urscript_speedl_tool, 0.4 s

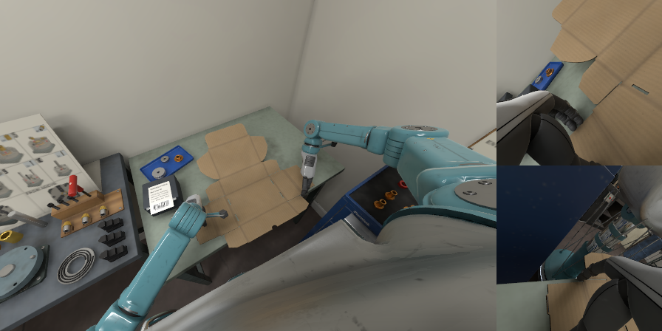R 237 601 390, 1 100 7, -28 7 -96, 96, tips 15 -5 124, 26 103 124, 18 114 122. L -176 599 237, 2 100 -4, 45 -5 -89, 62, tips 15 -8 125, 21 -85 125, 4 -85 125. Base. Head -26 52. Camera 616, 0 79 62, 100 0 0

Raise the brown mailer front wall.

speedl(in_tool([-0.001, 0.000, 0.001, 0.00, 0.00, 0.00]), a=5) # right
rq_move(36) # right
set_thumb([0.000, 0.000, 0.000]) # right
set_index([-0.001, 0.000, 0.003]) # right
set_middle([-0.003, -0.012, -0.002]) # right
speedl(in_tool([-0.001, 0.000, 0.000, 0.00, 0.00, 0.00]), a=5) # left
rq_move(90) # left
set_thumb([0.000, 0.000, 0.000]) # left
set_index([0.000, 0.000, 0.000]) # left
set_middle([0.000, 0.000, 0.000]) # left
set_base([0.002, 0.001, 0.006])
set_head([0.00, 0.00])
